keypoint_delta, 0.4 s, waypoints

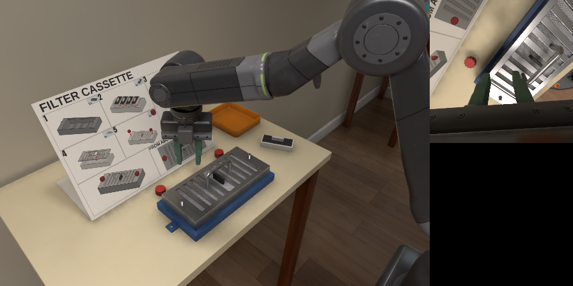R -62 525 633, -1 100 0, 100 1 -3, 34. Base. Camera 1496, 0 60 80, 100 0 0

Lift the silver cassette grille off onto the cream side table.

R563479499514501534489500468 B500500500
